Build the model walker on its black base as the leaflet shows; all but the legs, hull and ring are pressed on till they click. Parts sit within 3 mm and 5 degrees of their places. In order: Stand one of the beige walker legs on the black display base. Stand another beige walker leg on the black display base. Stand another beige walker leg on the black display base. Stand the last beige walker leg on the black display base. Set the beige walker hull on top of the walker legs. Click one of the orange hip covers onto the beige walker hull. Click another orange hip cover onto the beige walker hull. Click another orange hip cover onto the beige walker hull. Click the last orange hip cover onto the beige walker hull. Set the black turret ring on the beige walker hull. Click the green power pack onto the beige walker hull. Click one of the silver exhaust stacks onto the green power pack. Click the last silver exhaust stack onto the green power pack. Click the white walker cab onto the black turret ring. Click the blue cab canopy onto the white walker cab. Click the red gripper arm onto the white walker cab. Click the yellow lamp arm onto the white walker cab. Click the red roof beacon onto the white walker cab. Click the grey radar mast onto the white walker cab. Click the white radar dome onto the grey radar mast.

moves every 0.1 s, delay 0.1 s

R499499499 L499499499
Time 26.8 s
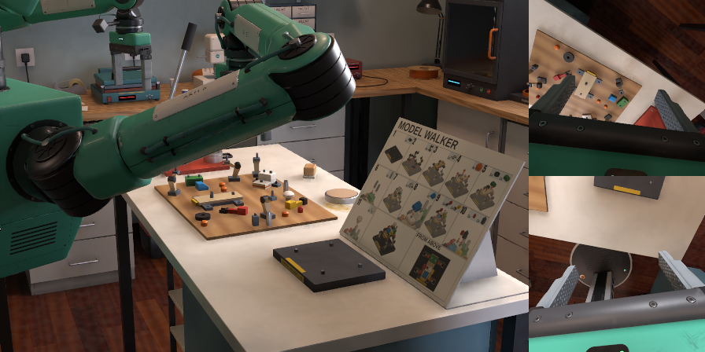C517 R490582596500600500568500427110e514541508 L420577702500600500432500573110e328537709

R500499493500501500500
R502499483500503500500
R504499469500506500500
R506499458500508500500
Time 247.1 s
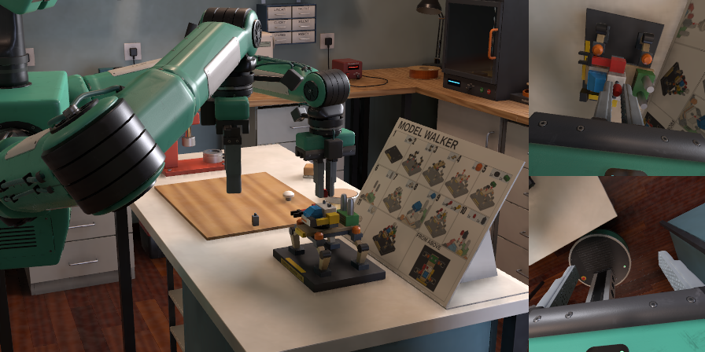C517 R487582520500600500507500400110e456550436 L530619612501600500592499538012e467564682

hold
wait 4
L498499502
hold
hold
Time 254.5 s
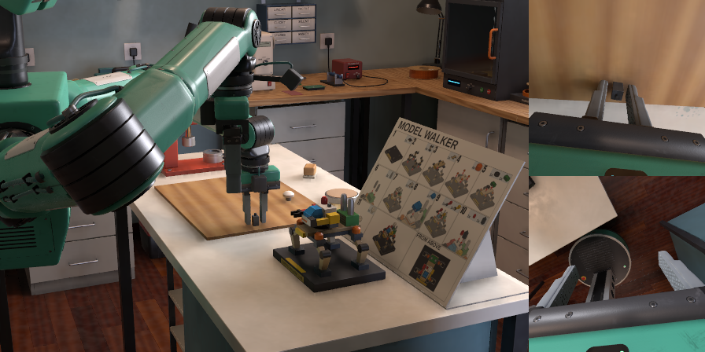C517 R487582521500600500507500400110e456550436 L495653670500600500596500529013e423581728

hold
L499493500
L500483499
L501471498
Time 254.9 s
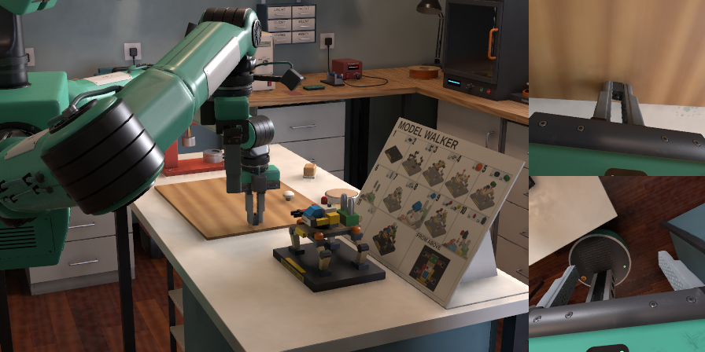C517 R487582521500600500507500400110e456550436 L495652670500600500596500529013e423580728

L502461495e502484499
L505455489e509481495
L510452483500499500500e517481490
L514453477e524481485
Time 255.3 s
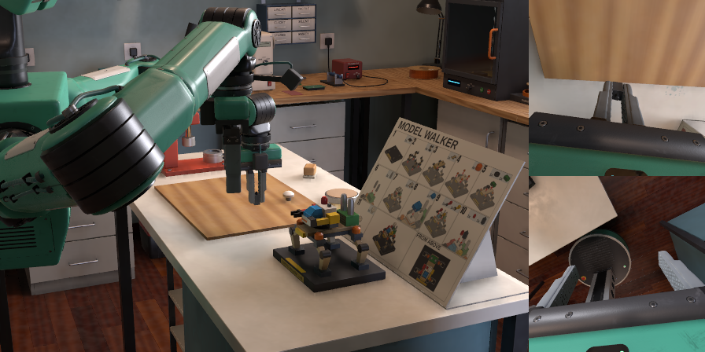C517 R487582521500600500507500400110e456549436 L496635666501600499596499529013e426573726

L517457470500498500500e529479480
L521462465500498500500
L523468461500498500500
L525474458500498500500
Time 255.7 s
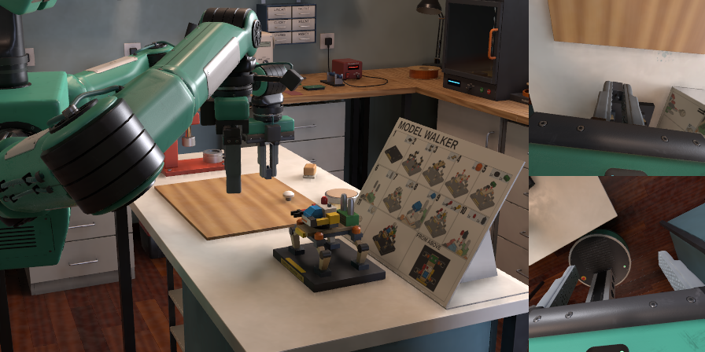C517 R487582521500600500507500400110e456550436 L505617653500600499595500532013e439565716

L526480455500498500500
L527486454500498499500e537489461
L528490454500498499500e535491459
L527494454500498499500e533495457
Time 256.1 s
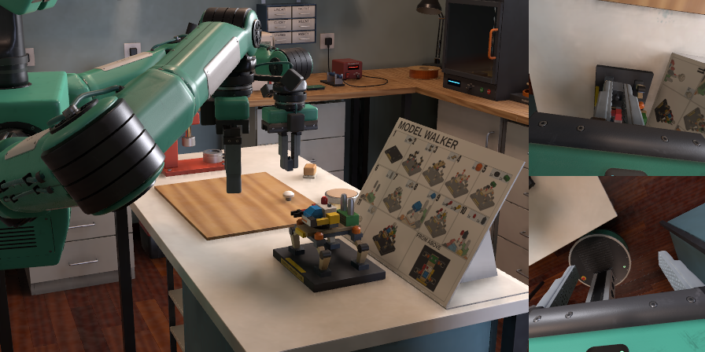C517 R487582521500600500507500400110e456549436 L516610634500600500594500535013e455560700

L526500455500498500500e530500457
L524504459500498499500e526501459
L521508465499498499500
L516511474
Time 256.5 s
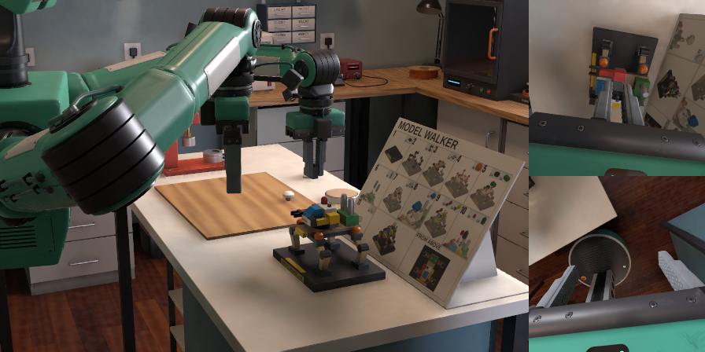C517 R487582520500600500507500400110e456550436 L528610615500600500593500537013e466560682

L510513483
L505513490
L502512496
L500509499
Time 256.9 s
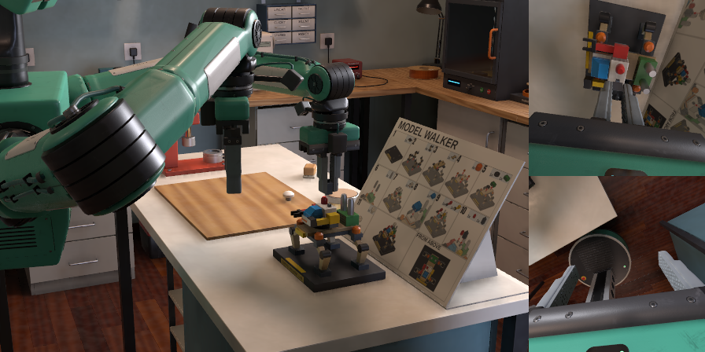C517 R487582520500600500507500400110e456550436 L532616607500600499593500538013e469563677

L499505500
L499502500
L499501501
hold
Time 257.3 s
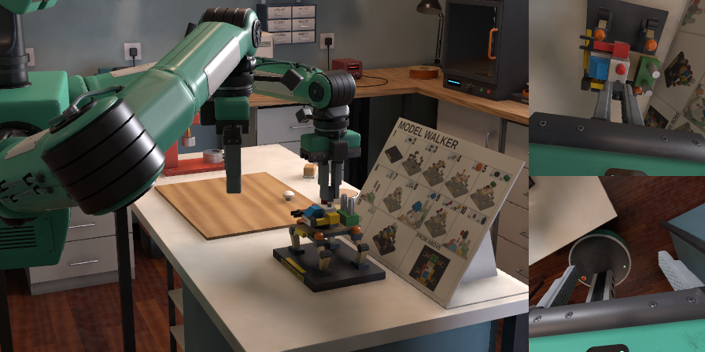C517 R487582520500600500507500400110e456550436 L532618607500600499593500538013e469564677

hold
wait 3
L498498501
hold
hold
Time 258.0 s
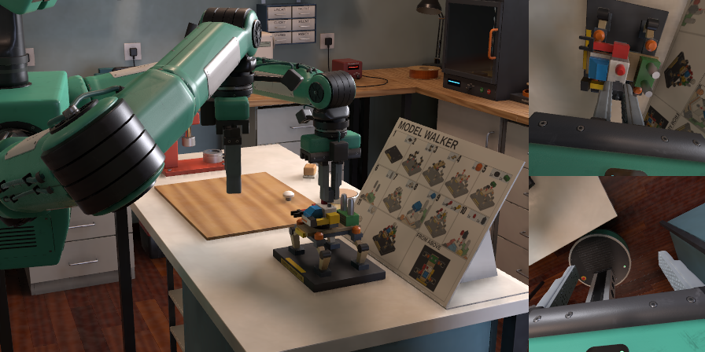C517 R487582520500600500507500400110e456550436 L532618607500600499593500538013e469564677

hold
L499500501
L499501501
L499503501
L499504501
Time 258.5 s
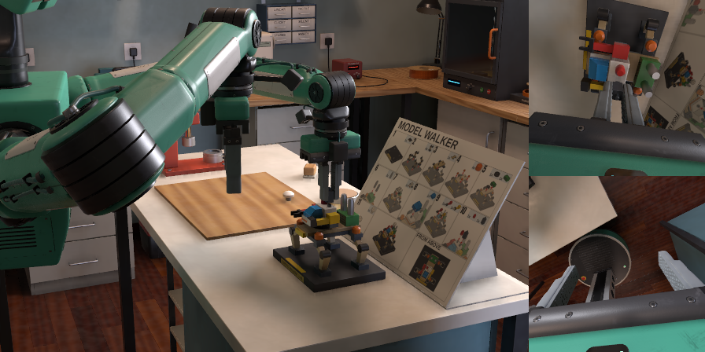C517 R487582520500600500507500400110e456550436 L532619607500600499593500538013e469565677

L499504501
L499504501
L499504501
L499504501
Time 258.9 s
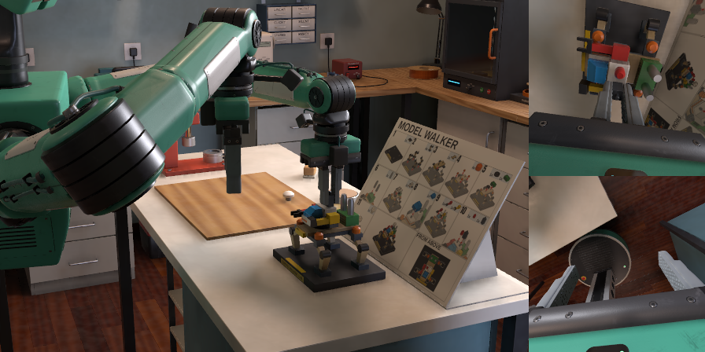C517 R487582520500600500507500400110e456550436 L532621607500600499593500538013e469566677

L499506501
L499508501
L499510501
L499511501
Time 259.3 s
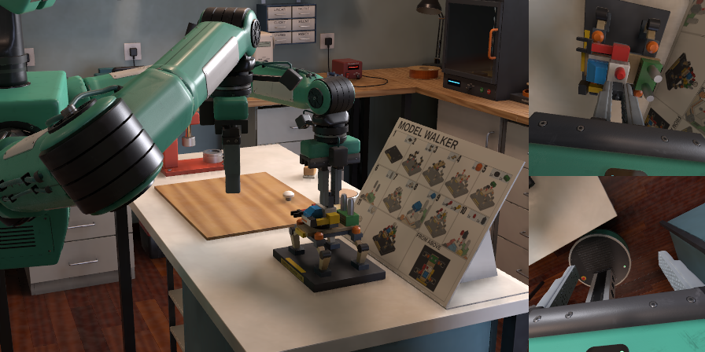C517 R487582520500600500507500400110e456550436 L532621607501600499593499538013e469566677

L499513501e501504499
L499500501e501500498
Le501504499
hold
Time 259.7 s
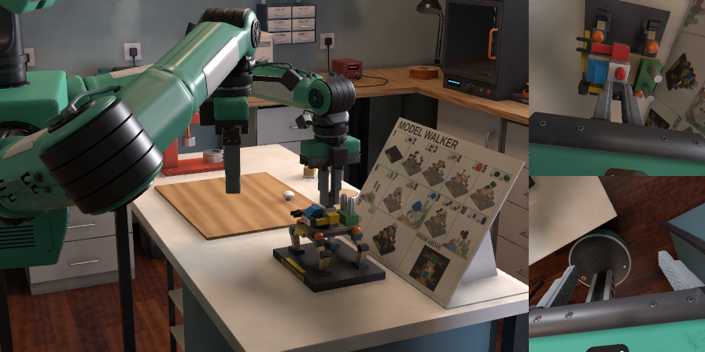C517 R487582520500600500507500400110e456550436 L532621607500600499593500538013e469566677

hold
hold
hold
L498500501500500500510
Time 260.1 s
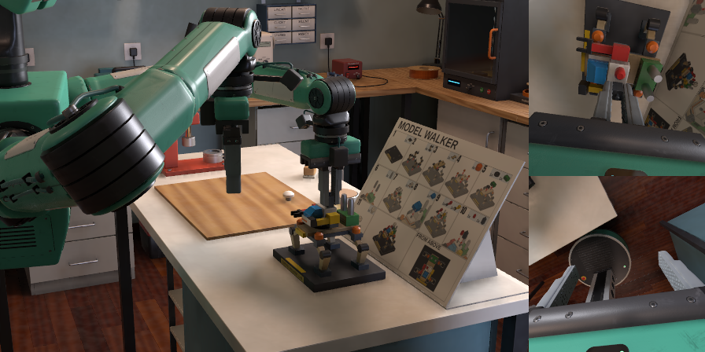C517 R487582520500600500507500400110e456550436 L532621607501600499593500538013e469567677

L498500501500500500509
hold
hold
L499493500
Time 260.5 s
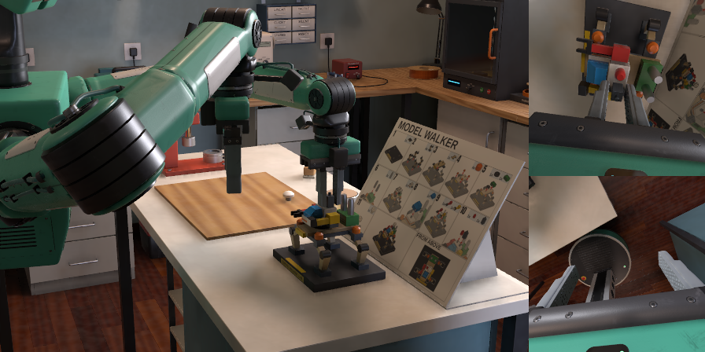C517 R487582520500600500507500400110e456550436 L532621608500600499593500538022e469567677

L499483500
L498475507
L496471520500499500500
L493474534e487488522
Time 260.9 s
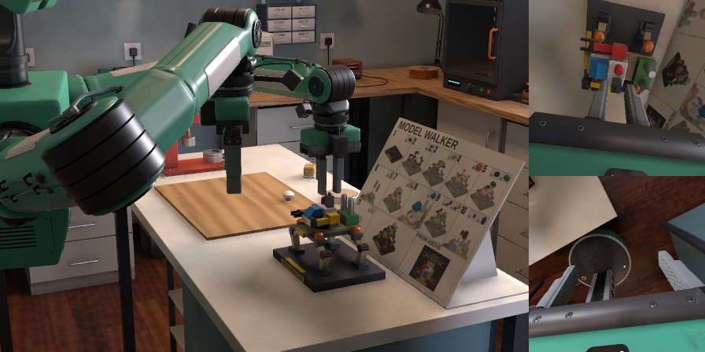C517 R487582520500600501507501400110e456550436 L532612611500600499592500538022e468563680

L491482546500499500500e482492531
L491489553500499500500e479495534
L491494554500499500500
L490496555500498500500
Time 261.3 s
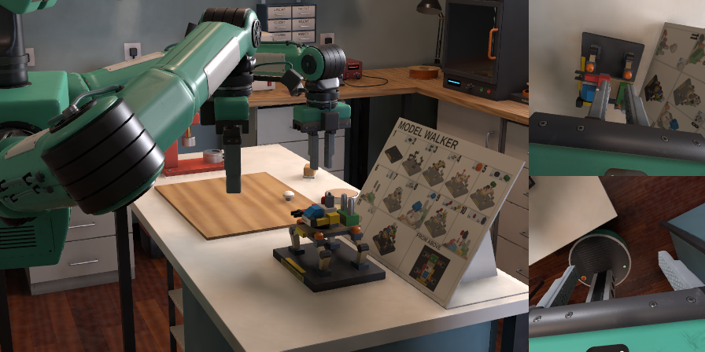C517 R487582521500600500507500400110e456550436 L529607632501600499592500540022e459560694

L490499555
L490502555e476503529
L491503555501499500500
L491504554501498500500
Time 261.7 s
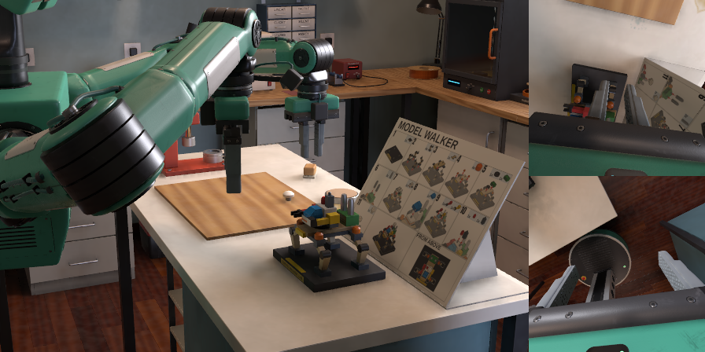C517 R487582521500600500507500400110e456550436 L525608655501600500591499542022e448562708

L490507554500498500500
L490509554
L491511553500498500500e477506519
L491514552
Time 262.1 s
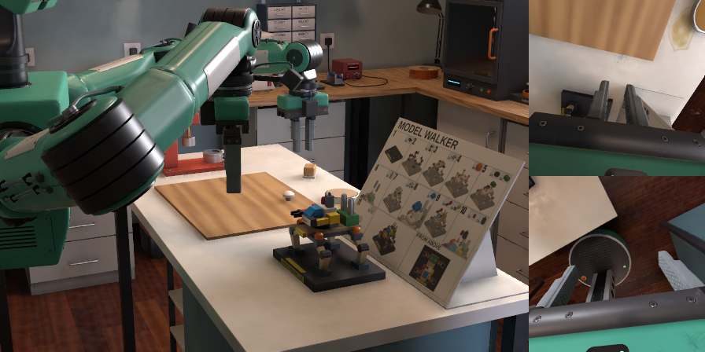C517 R487582521500600500507500400110e456550436 L521612679501600499590500544022e437566718

L491515551
L491519551500499500500
L492522549500498500500
L492527545501498500500e486510509
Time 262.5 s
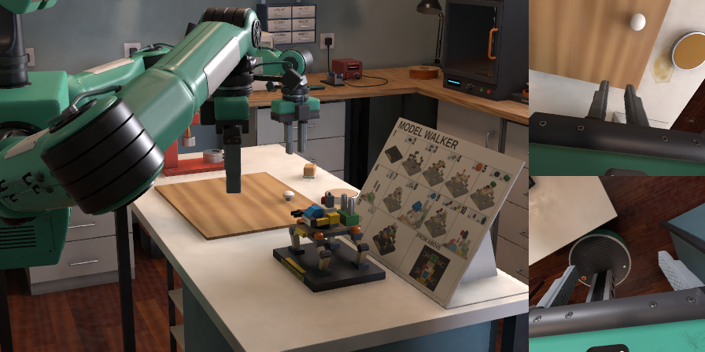C517 R487582521500600500507500400110e456550436 L518620701500600499589500546022e428571725

L493531540e489510507
L494532533500499500500e492512505
L495533523500499500500
L497530514
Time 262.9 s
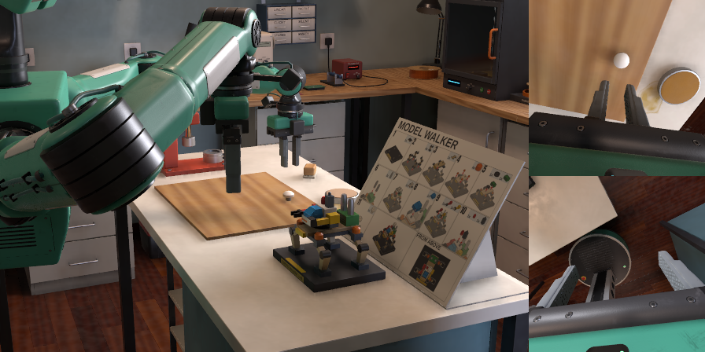C517 R487582521500600500507500400110e456550436 L516634715500600499588500547022e423575728

L498526507
L499521503
L499515501
L499508500
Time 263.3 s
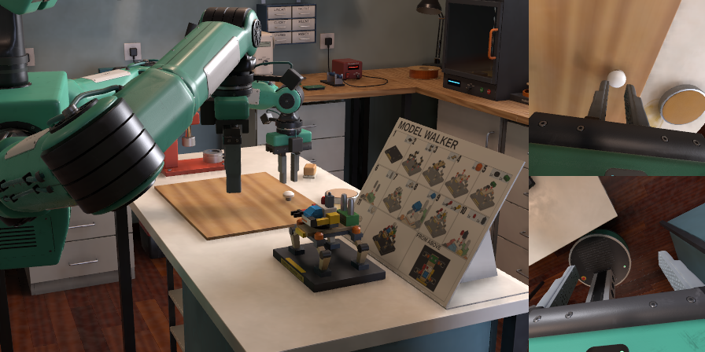C517 R487582521500600500507500400110e456550436 L516644717500600500588500547022e423579728

hold
hold
L499499499
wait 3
L500499498
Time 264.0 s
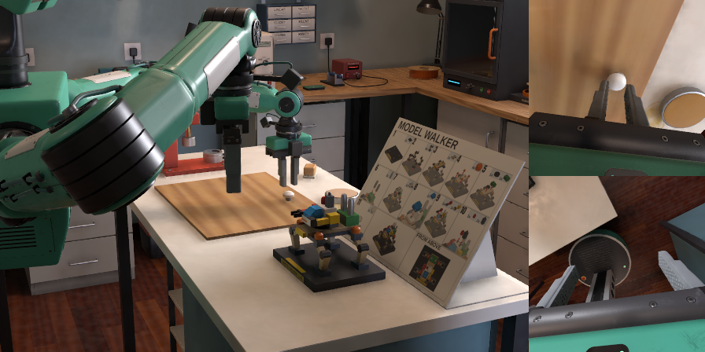C517 R487582521500600500507500400110e456550436 L516645717500600500588500547022e423580728

hold
hold
hold
L498505500500500500520
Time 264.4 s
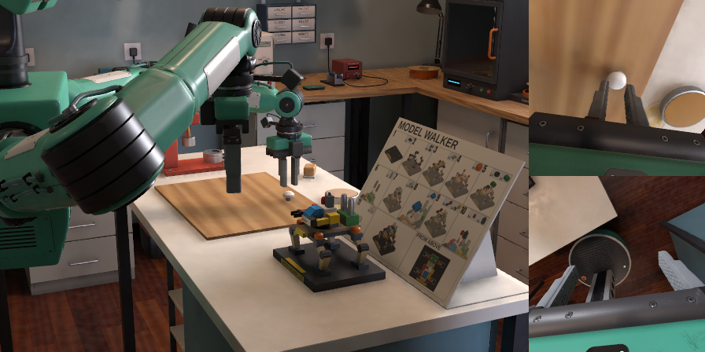C517 R487582521500600500507500400110e456550436 L516645717500600500588500547022e423580728

L498510500
L498515500
L499515499
L499512499
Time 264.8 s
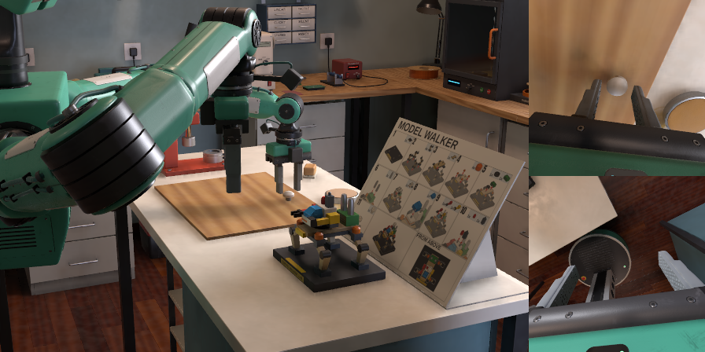C517 R487582521500600500507500400110e456550436 L516651717500600500588500547042e424582727

L499508500
L500503500
Le504497498
hold
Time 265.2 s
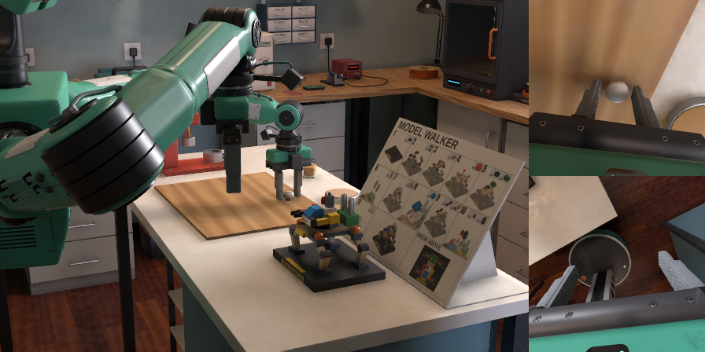C517 R487582521500600500507500400110e456549436 L516653717500600500588500547042e424583727

hold
hold
hold
L499499500500500499460
L499499500500500499460
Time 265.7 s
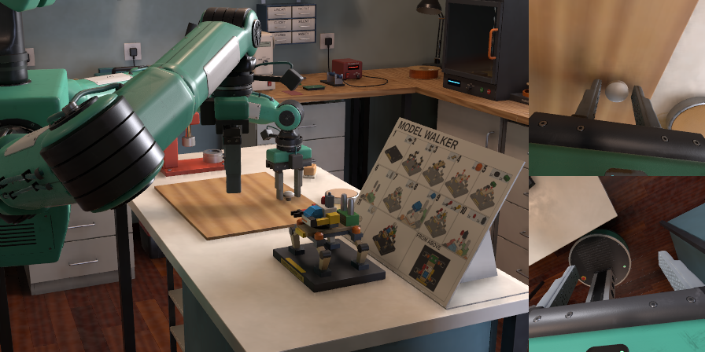C517 R487582521500600500507500400110e456549436 L516653717500600500588500547042e424582727

L498499500500500500460
L499499499
L499493499
L500483499
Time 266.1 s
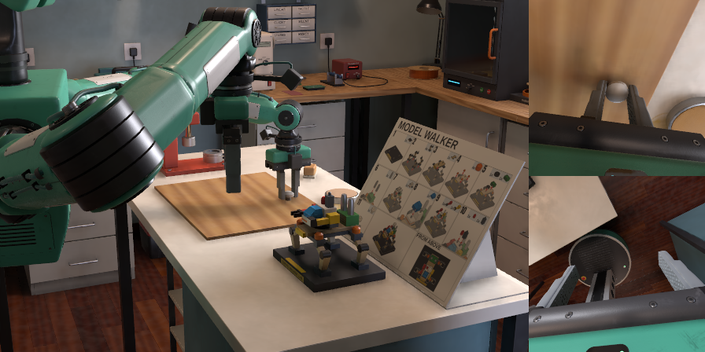C517 R487582521500600500507500400110e456549436 L516653717500600500588500547028e424582727

L500470496
L500460492
L501454485
L503452478500501500500e509481495
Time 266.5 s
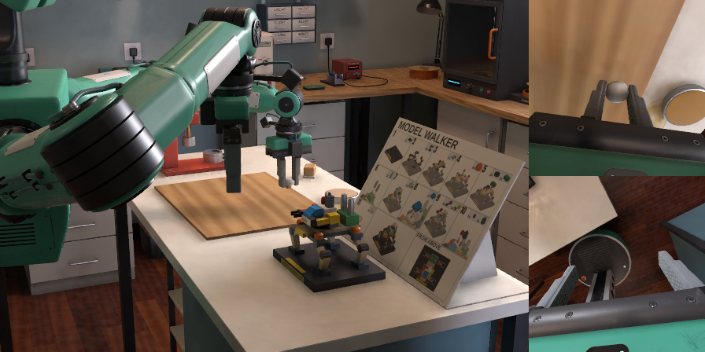C517 R487582521500600500507500400110e456549436 L516640715501600500588499547028e423577728

L504454469e511479493
L504457463500501501500
L505462458500502501500
L506468454
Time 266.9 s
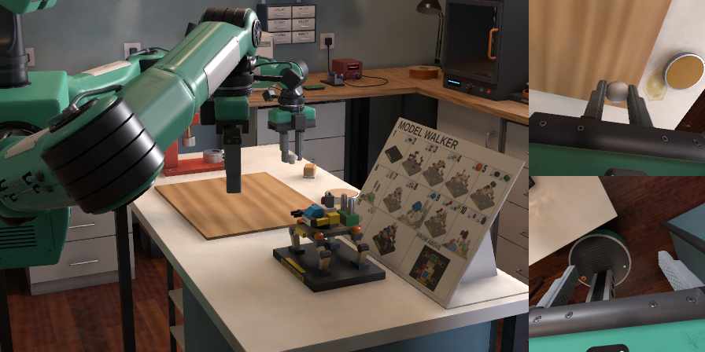C517 R487582521500600500507500400110e456550436 L518621701500600500589500546028e428569724

L507472451500501500500
L507476450500501500500e522487483
L507479448500502500500e523487481
L507482447e526489478
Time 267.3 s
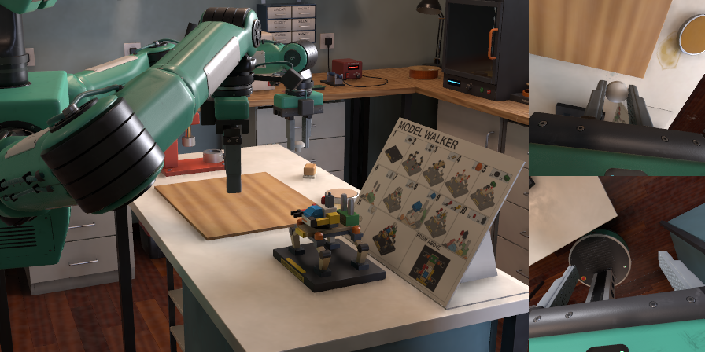C517 R487582521500600500507500400110e456550436 L521610680500600500590500544028e438564717

L507486446500501500500e527492476
L507488445499502500500e527491474
L508491445
L508493446500501499500
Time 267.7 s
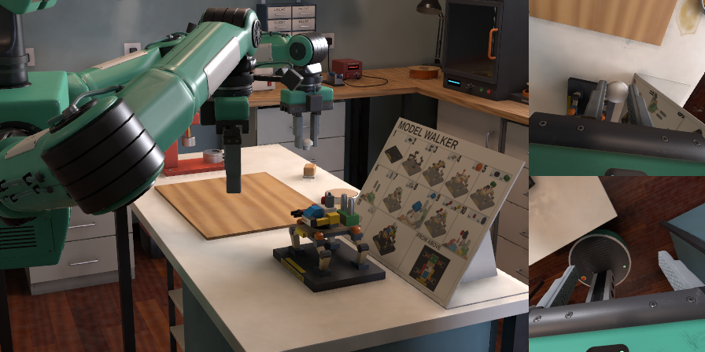C517 R487582521500600500507500400110e456550436 L525604656500600500591500542028e449560706

L507496446500501499500
L507498445500502500500e527496465
L507500446e526496463
L507502447e524499463
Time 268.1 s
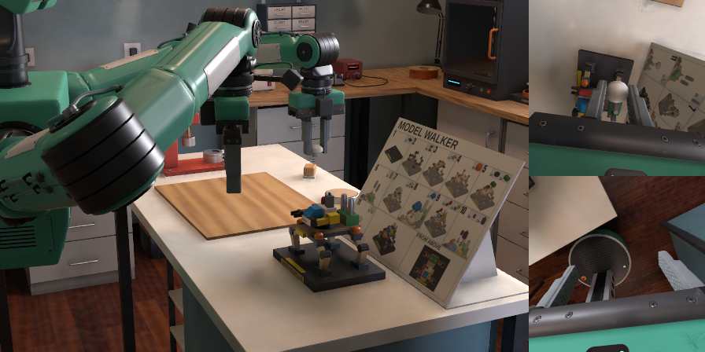C517 R487582521500600500507500400110e456550436 L528603633500600500592500540028e460558692

L506505452499501499500e521502466
L506508458e518504469
L504510468500501500500e514505474
L502511478500501500500
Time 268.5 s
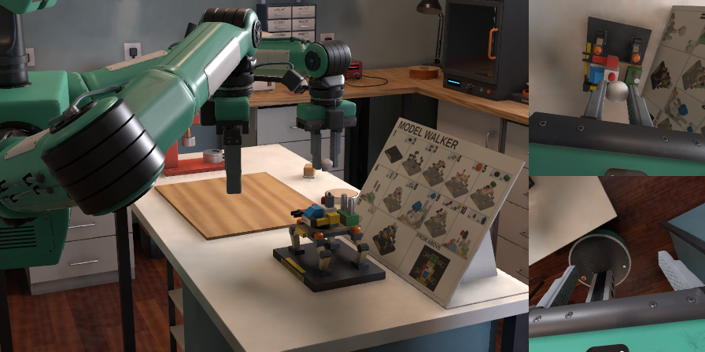C517 R487582520500600500507500400110e456550436 L531606613500600500592500539028e467559679

L501511487
L500510494
L499508498
L499506500
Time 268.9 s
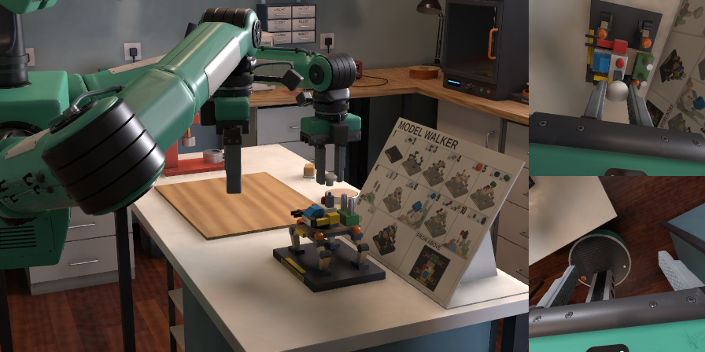C517 R487582520500600500507500400110e456550436 L532611607500600500592500538028e469561676

hold
L499500501
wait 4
L498499502
hold
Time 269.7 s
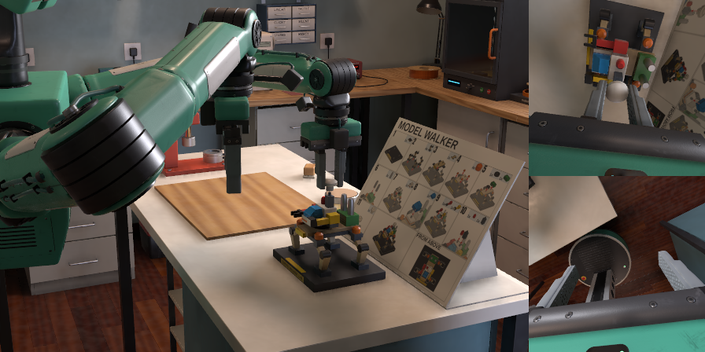C517 R487582520500600500507500400110e456550436 L532612607500600500592500538028e469562676

hold
L499499501
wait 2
L499500501
L499502501
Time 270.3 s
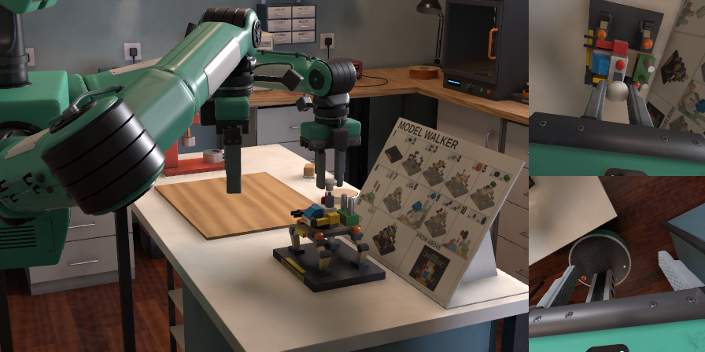C517 R487582520500600500507500400110e456550436 L532612607500600500592500538028e469562676

L499503501
L499504501
L499504501
L499504501
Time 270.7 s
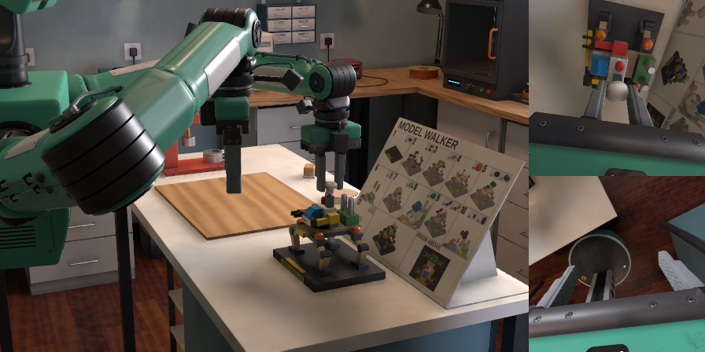C517 R487582520500600500507500400110e456550436 L532614608500600500592500538028e469563677

L499504501
L498505501
L498506501
L499508501
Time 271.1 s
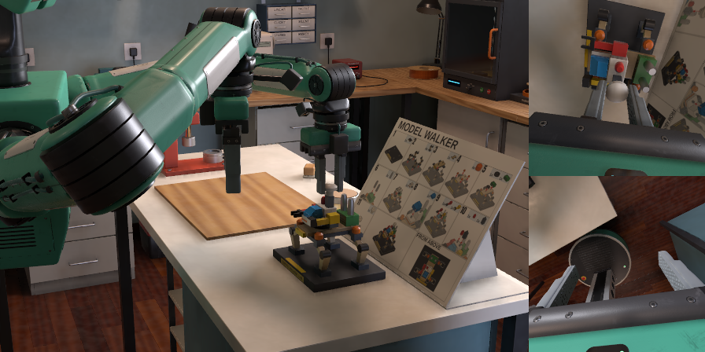C517 R487582520500600500507500400110e456550436 L532615608501600500592499538028e469563677

L499511501
L499513501
L500500501500500500500
L499500501
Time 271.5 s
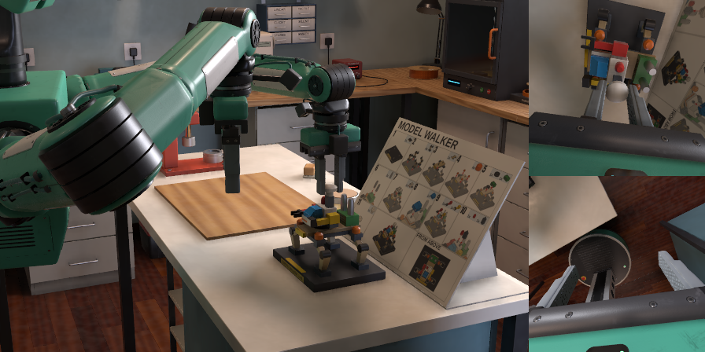C517 R487582520500600500507500400110e456550436 L532615608501600500592499538028e469564677

hold
hold
hold
L499500501
